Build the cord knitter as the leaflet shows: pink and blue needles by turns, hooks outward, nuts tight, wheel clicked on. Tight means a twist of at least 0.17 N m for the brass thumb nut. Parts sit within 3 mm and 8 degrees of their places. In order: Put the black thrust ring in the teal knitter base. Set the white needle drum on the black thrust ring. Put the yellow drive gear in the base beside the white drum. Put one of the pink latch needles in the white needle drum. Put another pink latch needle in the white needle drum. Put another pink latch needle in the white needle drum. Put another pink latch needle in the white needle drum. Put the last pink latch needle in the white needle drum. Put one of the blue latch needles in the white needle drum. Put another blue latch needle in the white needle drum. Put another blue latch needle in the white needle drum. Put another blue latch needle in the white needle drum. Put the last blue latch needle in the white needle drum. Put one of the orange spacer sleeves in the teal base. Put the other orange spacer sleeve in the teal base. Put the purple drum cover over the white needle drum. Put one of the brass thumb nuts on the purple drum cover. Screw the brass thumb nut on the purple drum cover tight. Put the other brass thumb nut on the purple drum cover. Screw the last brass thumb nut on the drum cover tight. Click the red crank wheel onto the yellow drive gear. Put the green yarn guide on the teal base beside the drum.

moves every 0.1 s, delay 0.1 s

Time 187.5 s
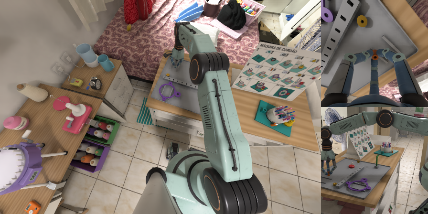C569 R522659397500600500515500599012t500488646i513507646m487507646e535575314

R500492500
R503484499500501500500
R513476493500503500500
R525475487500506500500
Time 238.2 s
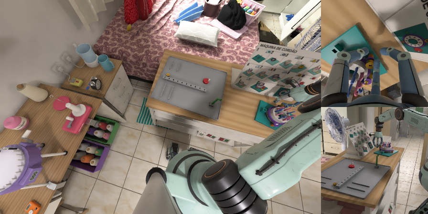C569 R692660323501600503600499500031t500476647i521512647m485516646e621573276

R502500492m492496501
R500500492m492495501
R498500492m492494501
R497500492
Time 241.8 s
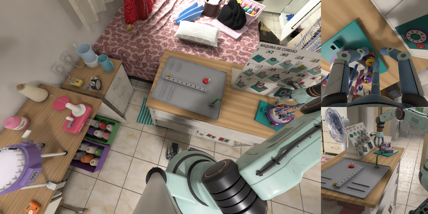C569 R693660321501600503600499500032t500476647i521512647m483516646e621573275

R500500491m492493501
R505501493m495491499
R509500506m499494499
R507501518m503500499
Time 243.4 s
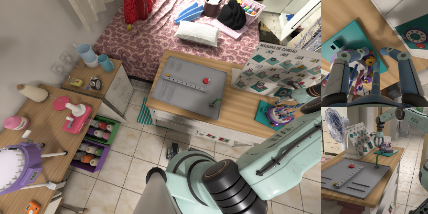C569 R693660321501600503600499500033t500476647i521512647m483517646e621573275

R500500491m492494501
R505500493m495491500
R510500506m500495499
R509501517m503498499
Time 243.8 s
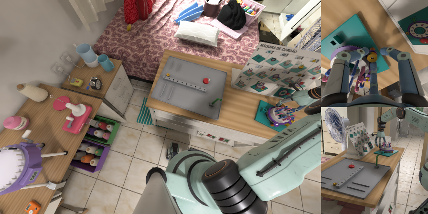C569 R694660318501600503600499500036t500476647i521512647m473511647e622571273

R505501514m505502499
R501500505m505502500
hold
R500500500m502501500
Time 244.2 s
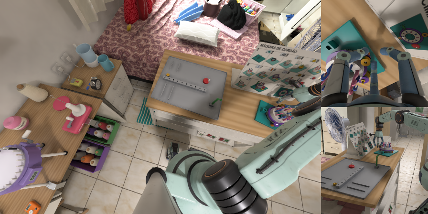C569 R696660323501600503600499500033t500476647i521512647m478512647e623580275

R499501502
R492500508
R485500512
R486500505
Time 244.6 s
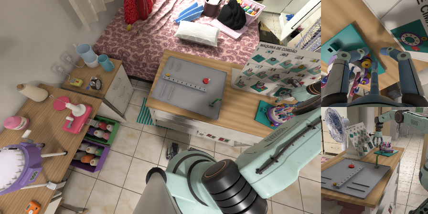C569 R693660325501600503600499500033t500476647i521512647m479513647e622579276

R493500493
R500500489
R503500491m494493501
R504501494m492493501
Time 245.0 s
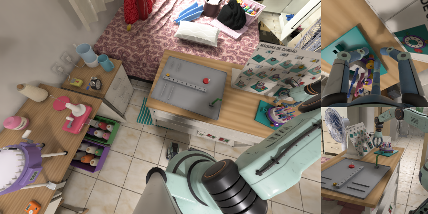C569 R691660324501600503600499500031t500476647i521512647m486517645e620573276

R503501493m490493502
R502501492m489494502
R500500491m490496502
R497500491m490495501
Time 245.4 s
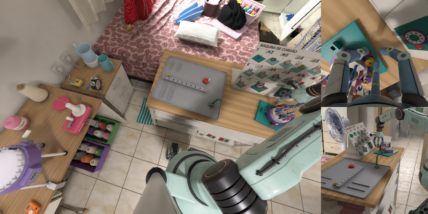C569 R693660321501600503600499500032t500476647i521512647m483516646e621573275

R496500492m492493501
R500500492m494491500
R506500494m498490499
R509500505m499493499
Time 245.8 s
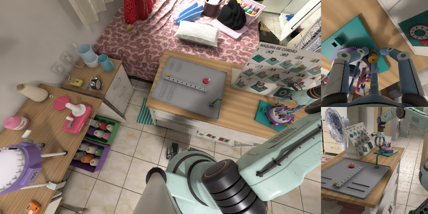C569 R693660318501600503600499500035t500476647i521512647m474512648e621570274

R507501518m504500499
R496501523m506504500
R486501518m507503499
R486499505m505500499
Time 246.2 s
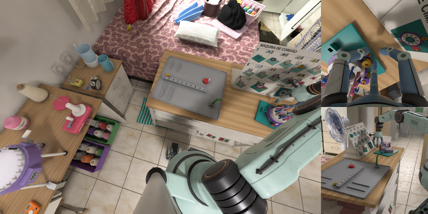C569 R693661325501600503600499500034t500476647i521512647m476513647e622579276

R493499493m503498499
R500500490
R504501492m497497500
R505500493m493498502
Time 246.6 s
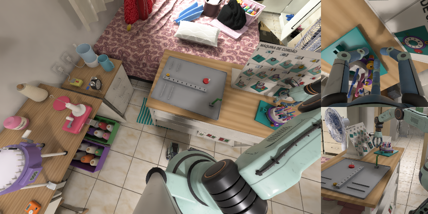C569 R691660324501600503600499500029t500476647i521512647m488515644e620573276

R504501492m491499502
R502501491m489499503
R500501492m489499503
R499501492m489498503
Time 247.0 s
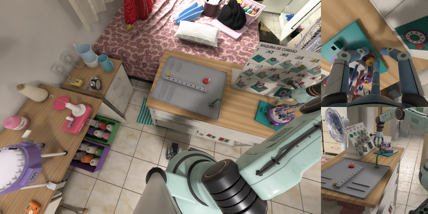C569 R693660321501600503600499500031t500476647i521512647m485516645e621573275

R498501492m490496502
R501501491m492495501
R505500494m495492500
R509500506m500495499
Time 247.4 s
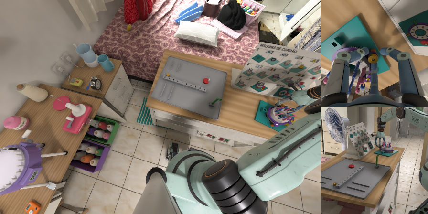C569 R693660318501600503600499500036t500476647i521512647m474514648e621570274

R507501518m501497499
R496500522m505501499
R486500518m505500499
R486499505m506500499
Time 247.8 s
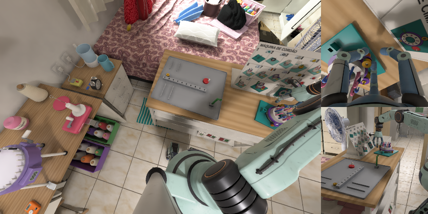C569 R693660325501600503600499500035t500476647i521512647m475513647e622579276

R493500493m504497499
R500500490m502495499
R503500492m500495500
R504500493m496495501
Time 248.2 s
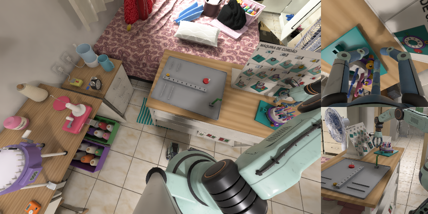C569 R691660324501600503600499500031t500476647i521512647m486516645e620573276

R503500492m494496501
R502501492m492496502
R500501491m490496502
R498500491m489495502
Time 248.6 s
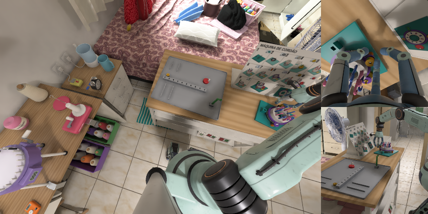C569 R693660321501600503600499500030t500476647i521512647m486516645e621573275

R497500492m489494502
R500500491m490492501
R505501493m493490500
R508500505m497492499
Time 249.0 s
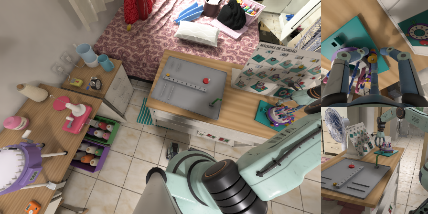C569 R693660318501600503600499500035t500476647i521512647m475512648e621570274

R507501518m503500499
R496501522m505503499
R486501518m507502499
R486499505m506500499
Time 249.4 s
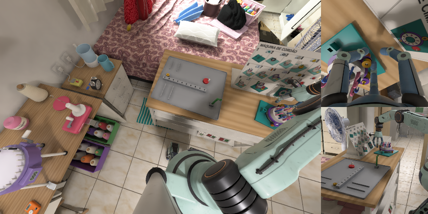C569 R693661325501600503600499500035t500476647i521512647m476513647e622579276

R493499492
R500500489
R504500492m497497500
R505500493m492495502
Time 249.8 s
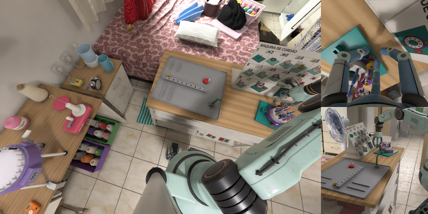C569 R691660324501600503600499500029t500476647i521512647m488515644e620573276

R504501492m490496502
R502501491m489499503
R500501491m488499503
R498501491m487498503
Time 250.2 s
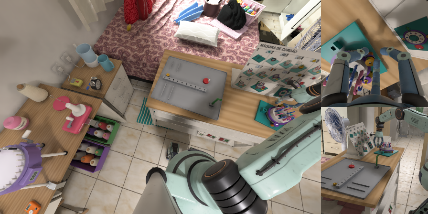C569 R693660321501600503600499500031t500476647i521512647m485516645e621573275

R497501491m487493502
R500500491m489491501
R505500493m494491500
R509500505m498494500
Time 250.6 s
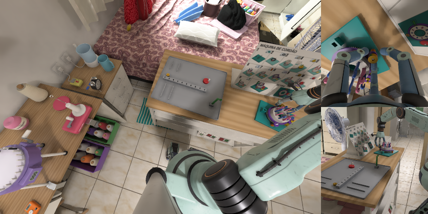C569 R693660318501600503600499500036t500476647i521512647m473512648e621570274

R509501516m504500500
R505501515m507503499
Rm506501499
Rm504502499
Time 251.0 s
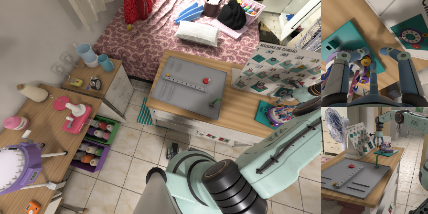C569 R695660323501600503600499500034t500476647i521512647m476511647e623580275

hold
R499500501
R492500508
R485500513
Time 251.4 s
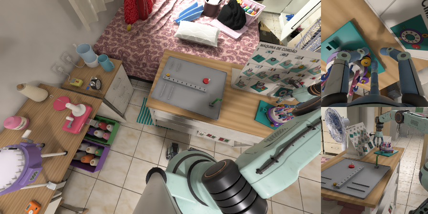C569 R695660323501600503600499500033t500476647i521512647m479512647e623580275

R487500504
R494499493
R500500490m498497500
R503501492m495497501
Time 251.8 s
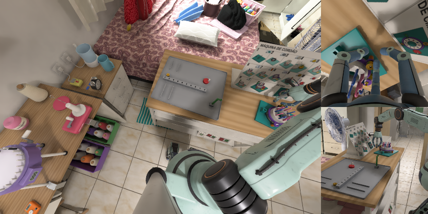C569 R691660324501600503600499500031t500476647i521512647m485516645e620573276

R504501492m491496502
R504501492m488496503
R502501491m487496503
R500501491m487498503
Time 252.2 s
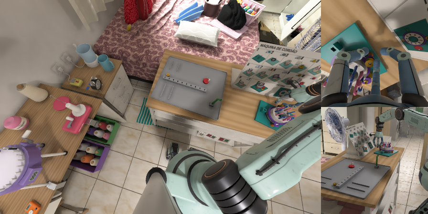C569 R693660322501600503600499500031t500476647i521512647m485515645e621573275

R498501492m488496503
R497500492
R500500492m494491500
R506500494m499493499
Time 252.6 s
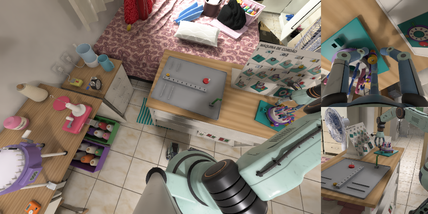C569 R692660319501600503600499500037t500476647i521512647m473514649e621571274

R509500505m499494499
R507500517m500496499
R496500522m504501499
R486501518m505500499
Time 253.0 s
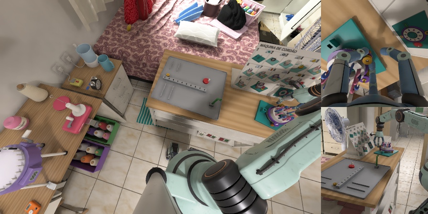C569 R695660323501600503600499500036t500476647i521512647m472510648e623577275

R486500506m508499498
R492500494m507496498
R499500490m504496499
R503500492m500495500
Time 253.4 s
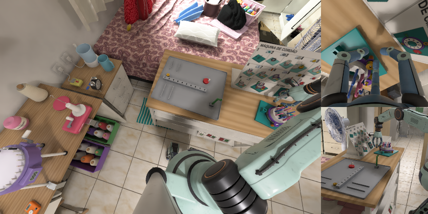C569 R691660324501600503600499500031t500476647i521512647m484516646e620574276

R504500493m496497501
R504501493m493498501
R502501492m491499502
R500501491m489499502
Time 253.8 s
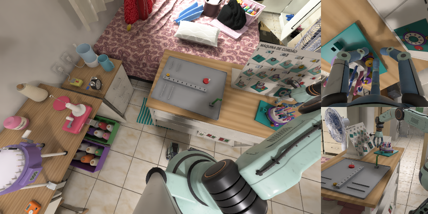C569 R693660322501600503600499500028t500476647i521512647m487513644e621574275

R498501491m488498503
R497501492m487498503
R500501491m487494503
R505500493
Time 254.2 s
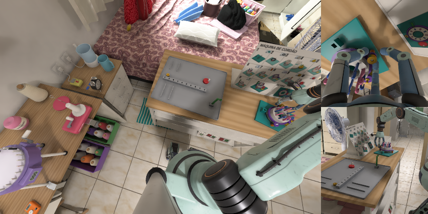C569 R692660319501600503600499500036t500476647i521512647m476516647e621571274

R509500505m499495500
R508501517m502499499
R505501515m506502499
hold
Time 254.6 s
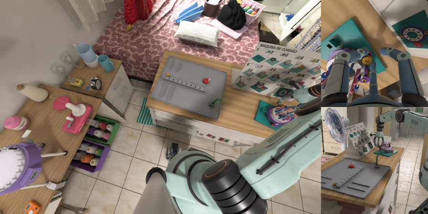C569 R695660322501600503600499500035t500476647i521512647m474510647e623578275

hold
hold
R491500507
R484500513
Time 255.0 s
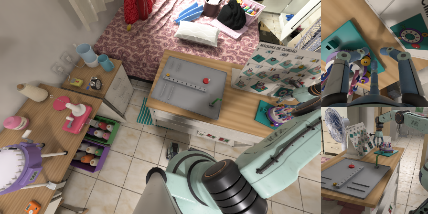C569 R695661323501600503600499500033t500476647i521512647m478512647e623581275

R486499505
R493500493
R500500490
R504500492m496497501
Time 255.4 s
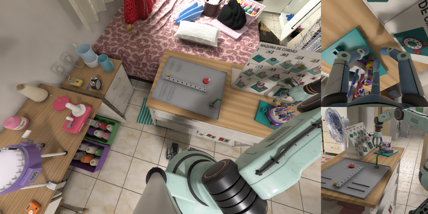C569 R691660324501600503600499500031t500476647i521512647m485516646e620573276

R505500493
R504501492m491498502
R502501491m490498502
R500501492m489497502
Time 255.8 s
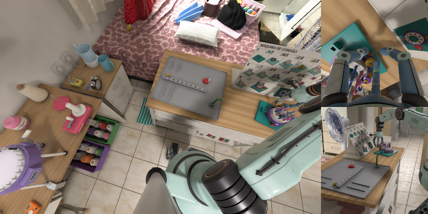C569 R693660322501600503600499500031t500476647i521512647m485516646e621574275

R498501492m490496502
R497500492m491494501
R500500492m494492500
R506500494m498492499
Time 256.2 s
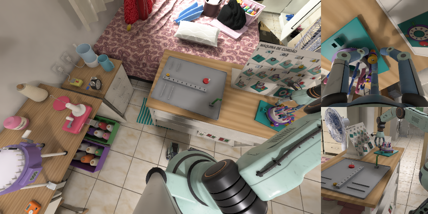C569 R692660319501600503600499500036t500476647i521512647m474514648e621570274

R509500505m499493499
R508501517m503499500
R505501515m505503500
Rm505501499
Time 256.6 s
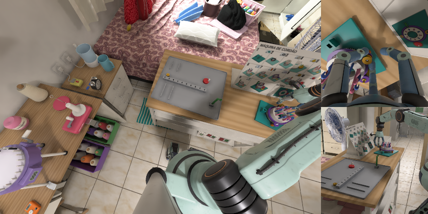C569 R695660322501600503600499500035t500476647i521512647m474509647e623578275

Rm504502500
Rm502502500
R500500499
R500500492
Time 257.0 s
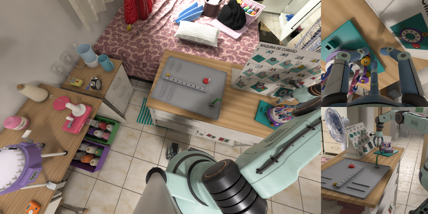C569 R696660323501600503600499500033t500476647i521512647m479512647e623581275

R500499485
R496498484498500501500
R492497488497498502500t500499500i501501500
R494498493497490501500t500501499
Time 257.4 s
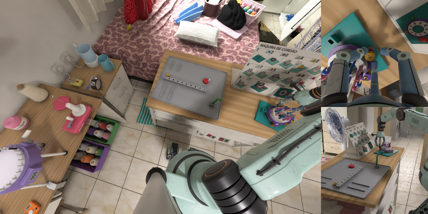C569 R695660317500600502600500500034t500474647i521512647m479512647e623574273

R497499497499483500500t500506500i496497500m505497500
R499500499500487500500t500506500i496497500
Rt500505500i495497500m505497500
Rt500500499i495497500m505497500
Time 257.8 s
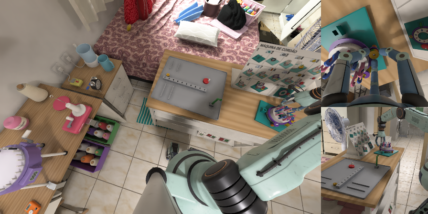C569 R693659316500600500598500517026t500479647i518510647m483510647e622571273

Ri495497500m505497500
Ri499500500m505497500
Rt500513495i486492492m514492492
Rt500524489i473485481m526485481
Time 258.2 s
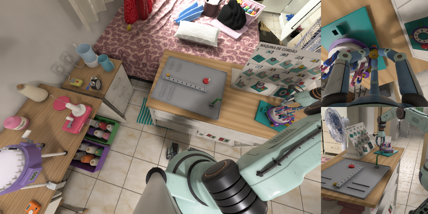C569 R693660316500600500598500517022t500478646i516509647m486508648e622571273

Rt500531482i465480470m534480469
Ri466479470
Ri467478471m532479471
Rt500526485i470479476m528481476
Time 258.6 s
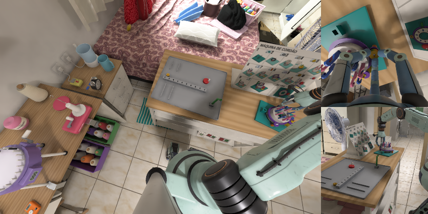C569 R693660316499600500599501517017t500481646i513510646m489508646e622572273

R500499500500501500500t500529483i468478472m531479472
R500499500500504500500
R500499500500507500500t500527485i470479475m529481475
R500499500500509500500t500521489i476482482m522484482
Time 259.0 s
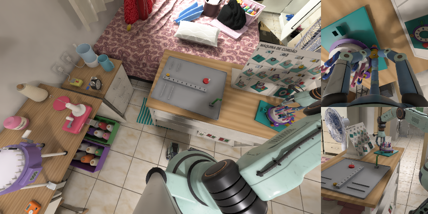C569 R693660316499600500599501513017t500481646i514509646m489508646e622572273

R500499500500509500500i477482482m522484483
R500499500500509500500
R500499500500509499500
R500499501500509499500
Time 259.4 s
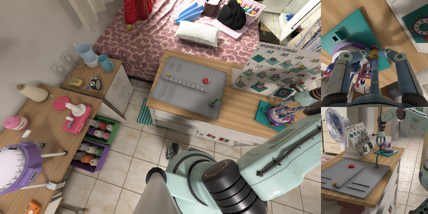C569 R693660316499600500600501499018t500481646i514509646m488508646e622572273

R500500501500509500500
R500500501500510500500t500523488i475481481m523483481
R500499500500510500500t500526485i472480477m526481477
R500499501500509500500t500529483i469478474m529480474
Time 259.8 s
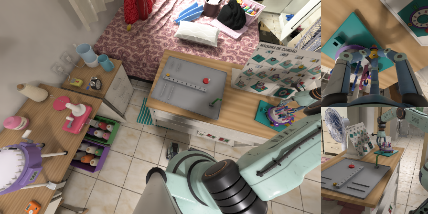C569 R693660316500600500599500485018t500481646i514509646m488508646e622572273

R500500501500508500500t500530481i468477471m530479472
R500499501500505500500t500527484i471479475m527481476
Rt500529482i469477472m530479473
hold
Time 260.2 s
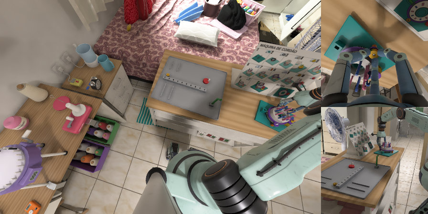C569 R693660316499600500597501476017t500481646i514508646m489508646e622572273

hold
R500499501500497500500
R500499501500493500500t500523488i474482481m523483482
R500498502500492499500t500508497i491493495m509494495
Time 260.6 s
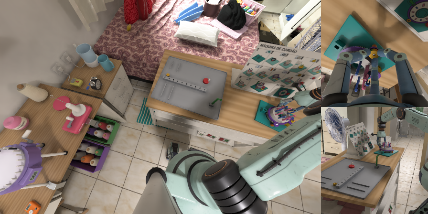C569 R693660316499600500598501479017t500481646i514509646m488507646e622572273

R501498502500493499500t500499500i501500500m500501500
R501498502500487500500t500497500i503501500m499502500
R500498501500480500500t500500499i501499500m502501499
R499500500501477500500t500499499i502500500m501501499
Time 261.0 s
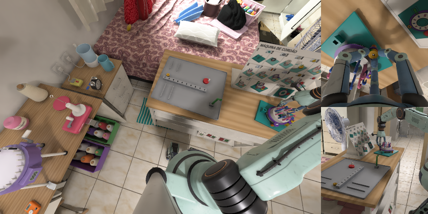C569 R694659316500600500600500496023t500477647i515510646m485509647e622572273

R499502499501479500500t500501500i497498501m500499500
R500502499500487500500t500499501
Ri500499500
Rt500510495i487492491m516491491
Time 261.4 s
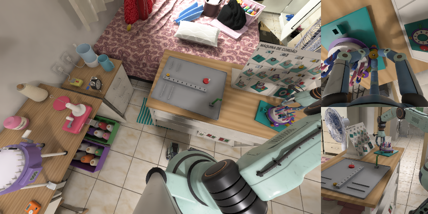C569 R694659316500600500598500520023t500478647i515509647m484509647e622571273

Rt500522489i475485481m529484480
Rt500528483i467480472m535480470
Ri469481473m533480471
R498503499500504501500t500524486i472482476m528481475
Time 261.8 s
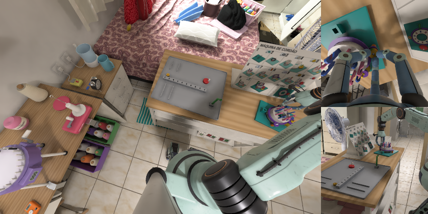C569 R694659316500600500598500520010t500484643i510507644m492508644e622572273

R498504499499508501500i472482476m527480475
R498504499499510500500i472482475
R498504499499511500500
R498504499500511501500
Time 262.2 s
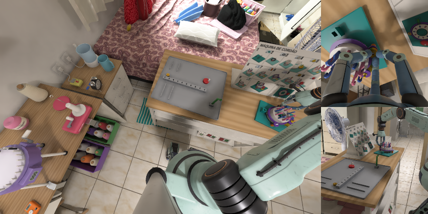C569 R694659316501600500600499510010t500484644i510507644m493508644e622571273

R498504499500511501500
R498504500499510501500
R498504500499510501500
R498504500500511501500
